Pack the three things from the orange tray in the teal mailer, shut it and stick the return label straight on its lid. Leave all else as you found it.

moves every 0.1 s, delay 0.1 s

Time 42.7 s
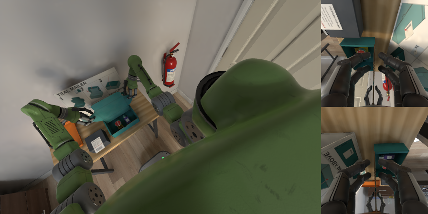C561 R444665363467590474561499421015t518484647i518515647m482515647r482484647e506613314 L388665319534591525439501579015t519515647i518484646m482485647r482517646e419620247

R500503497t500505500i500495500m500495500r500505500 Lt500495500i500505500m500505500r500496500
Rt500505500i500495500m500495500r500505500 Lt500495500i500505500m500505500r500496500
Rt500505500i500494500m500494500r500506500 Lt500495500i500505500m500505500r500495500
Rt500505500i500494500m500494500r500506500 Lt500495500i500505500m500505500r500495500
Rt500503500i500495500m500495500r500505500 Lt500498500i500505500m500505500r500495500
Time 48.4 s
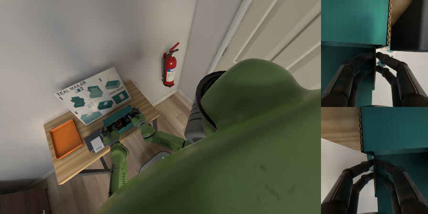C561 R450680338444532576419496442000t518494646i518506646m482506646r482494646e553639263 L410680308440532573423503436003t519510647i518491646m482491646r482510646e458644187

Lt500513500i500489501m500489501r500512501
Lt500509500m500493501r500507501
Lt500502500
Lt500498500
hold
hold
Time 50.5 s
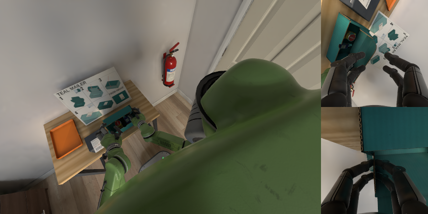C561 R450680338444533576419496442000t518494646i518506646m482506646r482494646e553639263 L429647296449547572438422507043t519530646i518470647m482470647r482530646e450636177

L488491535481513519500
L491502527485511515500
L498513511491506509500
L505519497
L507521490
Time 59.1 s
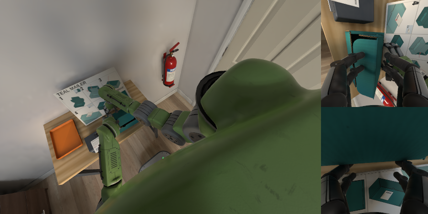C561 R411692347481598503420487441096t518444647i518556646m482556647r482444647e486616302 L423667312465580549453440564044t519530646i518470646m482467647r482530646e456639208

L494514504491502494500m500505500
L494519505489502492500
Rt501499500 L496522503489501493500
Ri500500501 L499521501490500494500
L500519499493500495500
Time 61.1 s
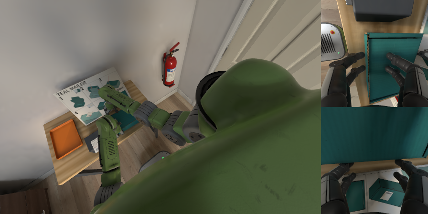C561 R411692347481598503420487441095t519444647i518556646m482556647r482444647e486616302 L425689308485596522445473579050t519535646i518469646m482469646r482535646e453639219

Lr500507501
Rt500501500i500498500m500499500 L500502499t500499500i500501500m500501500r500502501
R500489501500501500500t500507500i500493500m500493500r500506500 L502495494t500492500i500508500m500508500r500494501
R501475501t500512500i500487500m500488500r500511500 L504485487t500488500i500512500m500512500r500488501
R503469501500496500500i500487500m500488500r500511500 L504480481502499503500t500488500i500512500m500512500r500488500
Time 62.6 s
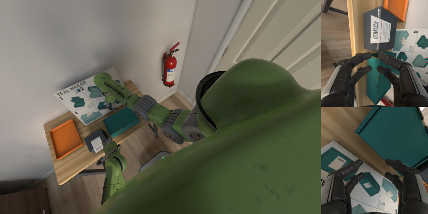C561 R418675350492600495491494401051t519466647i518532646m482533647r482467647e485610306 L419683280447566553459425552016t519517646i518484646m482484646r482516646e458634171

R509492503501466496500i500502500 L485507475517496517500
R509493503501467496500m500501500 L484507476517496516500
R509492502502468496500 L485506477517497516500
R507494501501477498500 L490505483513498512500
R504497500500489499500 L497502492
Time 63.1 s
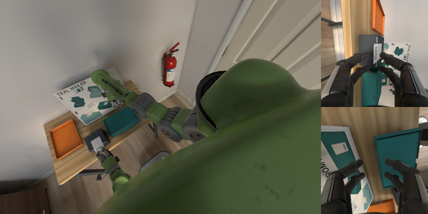C561 R422671351502600495549495413050t519467647i518533646m482533647r482467647e483608308 L410685267428531563480405525022t519519647i518481647m482481647r482519647e456630160

hold
hold
hold
hold
R502499499
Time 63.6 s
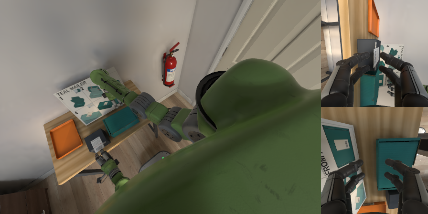C561 R423671351503600496557494418050t519467647i518533646m482533647r482467647e483608308 L409686266427524564485403519022t519519647i518481647m482481647r482519647e457630160

R503499499
hold
hold
L497503506
R501499500 L493506512500500501500
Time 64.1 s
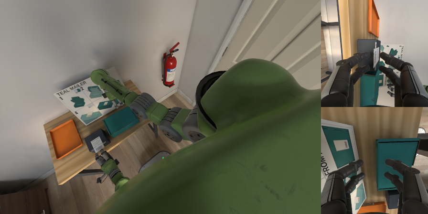C561 R423671351503600496557494418050t519467647i518533646m482533647r482467647e483608308 L409686266427524564485403519022t519519647i518481647m482481647r482519647e457630160

L492505513
L494502511t500496500i500503500m500503500r500497500
L494500509t500494500i500505500m500505500r500495500
L494499508t500494500i500505500m500505500r500495500
L497499505t500494500i500505500m500505500r500495500
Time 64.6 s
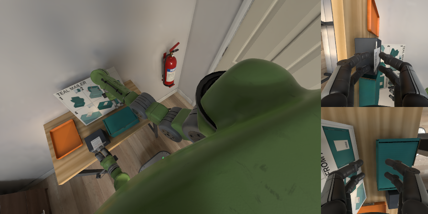C561 R423671351503600496557494418050t519467647i518533646m482533647r482467647e483608308 L405688271426523564486403519016t519516647i518483647m482483647r482517647e464634166

Lt500494500i500505500m500505500r500495500
Lt500494500i500505500m500505500r500495500
Lt500494500i500505500m500505500r500495500
Li500505500m500505500r500495500
Li500505500m500505500r500495500
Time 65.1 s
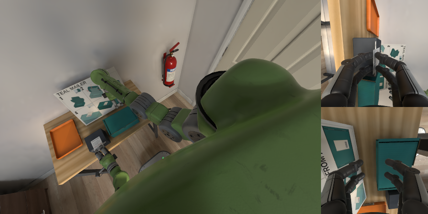C561 R423671351503600496557494418050t519467647i518533646m482533647r482467647e483608308 L404688273427523564486403519000t519507647i518490647m482490647r482510647e466635168

Lt500495498i500506498m500505498r500495498
Lt500490495i500513494m500511494r500488494
Lt500485492i500519489m500517490r500482489
Li500519489m500517490r500482490
L501493499i500518490
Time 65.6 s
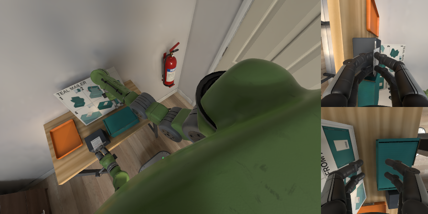C561 R423671351503600496557494418050t519467647i518533646m482533647r482467647e483608308 L404688273427523564486403519000t519505647i518493646m482495646r482506646e466635168

L502480499m500516491
L505470502
L509468508
L515475519499500499500
L522485533498501498500
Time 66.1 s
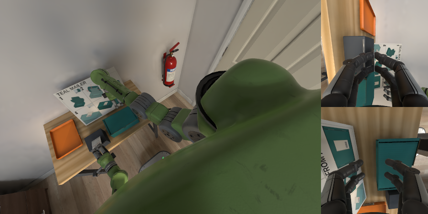C561 R423670351503600496557494418050t519467647i518533646m482533647r482467647e483608308 L405677274427523564486403519000t519504647i518493646m482495645r482506646e463633165

L527494542497501498500
L530499546497501498500
L531500545497501498500
L531500545497501497500
L530499544497501497500m500515492
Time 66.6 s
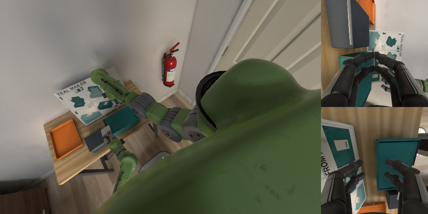C561 R423671351504600496557494418050t519467647i518533646m482533647r482467647e484608308 L419674295428529564483404524000t519504647i518493646m482495645r482506646e450640181

L529499544496501498500
L529500544496502498500
L529500545497502497500
L523499534498501497500
L512499517
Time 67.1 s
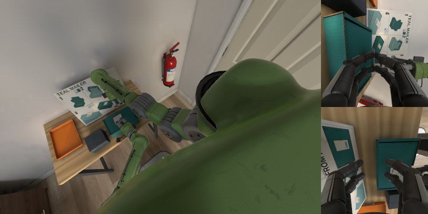C561 R423671351503600496557494418050t519467647i518533646m482533647r482467647e483608308 L433675318431535563480407529000t519504647i518493646m482495645r482506646e454645205

hold
L500499498
R500498498501500500500
hold
hold
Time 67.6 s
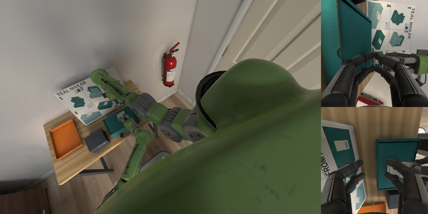C561 R423670351503600496557495418050t519467647i518533646m482533647r482467647e483608307 L436675322431537563478407530000t519504647i518493646m482495645r482506646e456645210

R495515490498500499500 L498505500498500499500t500486492i500518490m500514493
R491528480496500498500 L495510499496500498500
R493531479 L495511500494500496500
R497524486499500500500 L497509500493500495500
R501519490 L499506501492500494500
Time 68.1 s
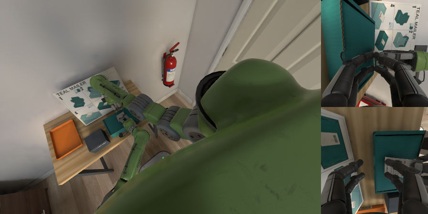C561 R420679345506600493557491418050t519467647i518533646m482533647r482467647e480609306 L435678322433542561475410535000t519504646i518493646m482495645r482506646e456645210

R503515494 L500505501492501494500
R504512497 L501503501494500496500
R502509499 L501501500497500498500
R501505500
Lt500490495i500514493m500511495r500487494
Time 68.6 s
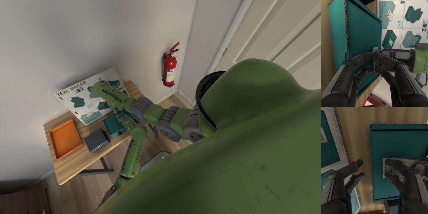C561 R420686343505600492557491419051t519467647i518534646m482534646r482467647e481612305 L434681323436553556469416545000t519504646i518493646m482495645r482506646e456644213

Lt500497498i500505498m500504498r500496498
Lt500501500i500499500m500499500r500501500
Ri500498501 Lt500501500r500501500
Lt500501500i500498500m500499500r500502500
Lt500502500i500497500m500498500r500502500
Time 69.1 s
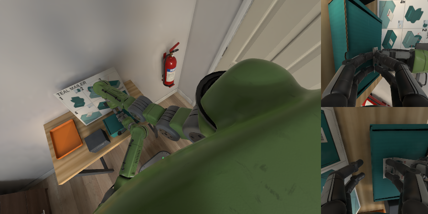C561 R420687343505600492557490419051t519467647i518534646m482534646r482467647e480611306 L434681323437554556469416545000t519506646i518492646m482493646r482508646e456644214

Rm500498501 Lt500507500i500494500m500494500r500506500
Lt500509500i500490500m500492500r500507500
Ri500497501 Li500489500
Lt500504500i500491501m500496501
Rm500498500 L500500499i500494501
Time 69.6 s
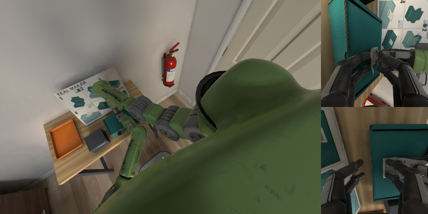C561 R420686343505600492557490419051t519467647i518534647m482534647r482467647e480611306 L434681323437554556469416545015t519514646i518483646m482486646r482514646e456644214

hold
Li500499501
Ri500497500
Li500501500
Rm500498500 Li500502500
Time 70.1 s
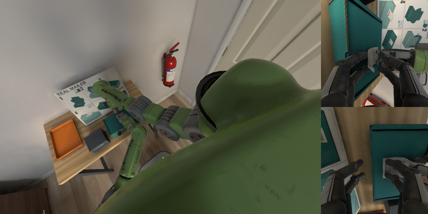C561 R420686343506599492557490419051t519467647i518534647m482533647r482467647e480611306 L434681323437554556468416545022t519516646i518478647m482484647r482516646e456644214

Ri500497500 Li500503500
L499500500
Li500502500
L499500500i500502500
Ri500496500
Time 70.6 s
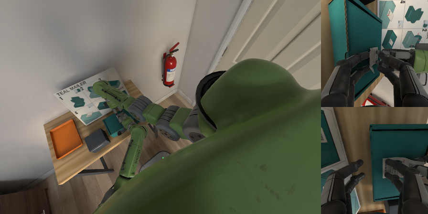C561 R420686343506599492557490419051t519467647i518533647m482533647r482467647e480611306 L434681323437554556468416545018t519516646i518481647m482484647r482516646e456644214

hold
hold
L502496497501500501500
L504493494502500501500
L508491489503500502500
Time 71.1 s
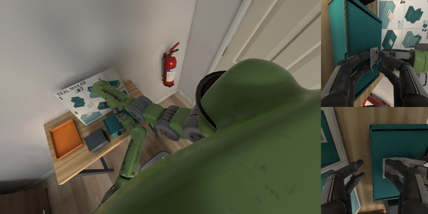C561 R420686343506599492557490419051t519467647i518533647m482533647r482467647e480611306 L434680323436553556469416544017t519516646i518482647m482484647r482516646e456644213

L512490482503500502500
L515495474504504501500i500503498
Rm500499500 L515503470505508499500
Ri500499501 L515510468506510498500i500501499
L514512471506510498500t500498500m500503500r500498500
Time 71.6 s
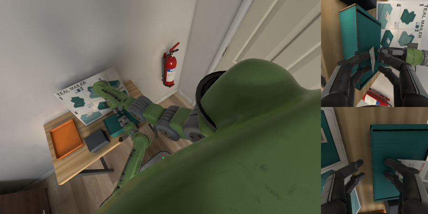C561 R420687343506600492557490419048t519467647i518531646m482531646r482467647e480611306 L440678313439548563472413540017t519516646i518483646m482484647r482516646e452644201

Ri500501501m500501501 L509520479507508500500t500495500m500505500r500496500
Rm500502501 L505528488508505502500i500499500
R502503498504500503500i500502501 L501534497508503504500t500499499i500503499m500503498r500498499
R502502498507500505500 L498533503507501504500t500497498i500509497m500508496r500493497
R503502497509500507500 L496522507504501503500t500492496i500516494m500514493r500487494
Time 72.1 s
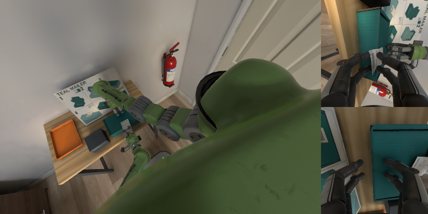C561 R421686344505600494557492418049t519467647i518532646m482532646r482467647e481612305 L444690305447539575478408532012t519512646i518483646m482489646r482512646e446643191

R503502497509500507500i500501501m500501501 L494510509t500490496i500516494m500515493r500485493
R503502496510500507500i500501501 L494503508500500500500t500491496i500513495m500513494r500486494
R503502496509500506500i500502501 L495500506i500509497
R505503493506500504500 L497500504t500493497i500508497
R507504491m500503500 L498500503i500507498m500511495r500488494
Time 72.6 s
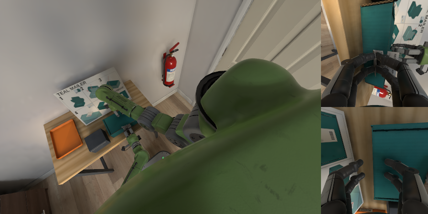C561 R421685343493599509557511419048t519467647i518531647m482532647r482467647e490622297 L441696309446534577481406528000t519507644i518495642m482495643r482507644e449645195

R509505489i500504501 Lt500494498i500507498
R510505488i500506501m500505501 Lt500495498i500506498m500510496r500489495
R510505487i500508501m500506501 Li500505498m500509496r500490495
R510505487m500506501 Lt500496498i500504499m500508497r500491496
R510505487i500509502m500507501e510509491 Lt500497499i500503500m500507498r500492497
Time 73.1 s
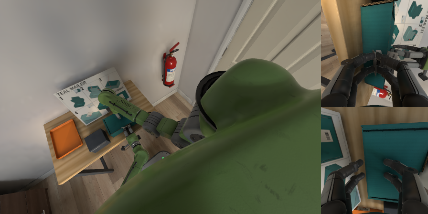C561 R424685339492599511557514419046t519467647i518529646m482530646r482467647e496625292 L441696309446535577480406528000t519507644i518494643m482495643r482507644e449645195

R510505488i500509502m500507501e510509492 Li500502500m500506498r500493497
R510505488i500510502m500507501e510508492 Lt500498499m500505498
R510505487m500507501e511506492 Li500502499m500504498r500494497
R510505487i500510501e511506491 Lt499499500i500501500m500503499r500495498
R510506487i500511501e511506492 Lt499500500i500500501m500502499
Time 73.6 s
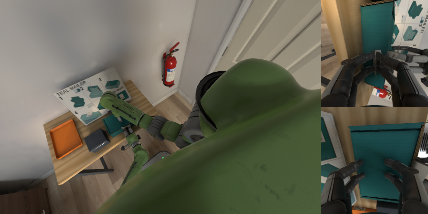C561 R428685333492599511557514419048t519467647i518531646m482533646r482467647e501628289 L441695309446535577480406528000t519507644i518494643m482495644r482507645e449644194

R510506487e511506492
R510506488 Lr500496498
R507505491 Li500501499m500502500r500497498
Ri500510502m500505502 Lt501500500m500501500
R503505497
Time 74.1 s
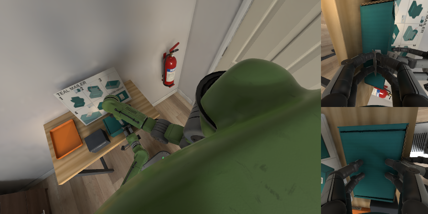C561 R431685328492599511557514419050t519467647i518532646m482533646r482467647e505630285 L441696309446534577480406528000t518507645i518492645m482494644r482508645e449645194

Lm500502499r500497499
Ri500509501 Lt500498499i500504499m500505498r500494498
Lt500493497i500509496m500511495r500488495
L501499499t500492496i500511494m500513493r500486493
Rm500505501 L504498496i500510495
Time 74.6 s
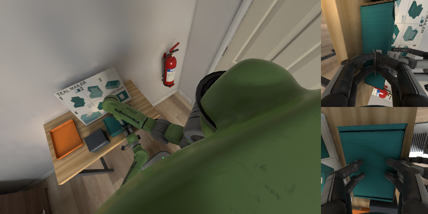C561 R432685327492599511557514419051t519467647i518534647m482533647r482467647e505630285 L441696309446535577480406528000t519507644i518494644m482494644r482507644e449645194

L506497492m500513493
Ri500505501 L507496490
Rm500503500 L507496490
Ri500504501 L507497490
Ri500504501 L507496490
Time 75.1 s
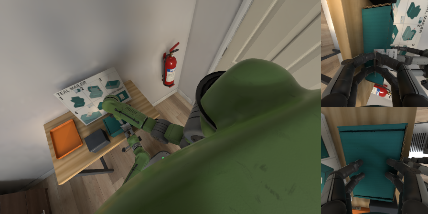C561 R432685327492599511557514419053t519467647i518536647m482534647r482467647e505630285 L443694306446535577481406528000t519506644i518494643m482495644r482507644e447644193

Ri500503501 L508492489
L510489488
Ri500503501 L512487487
Ri500502501m500503500 L512487487
L511486487
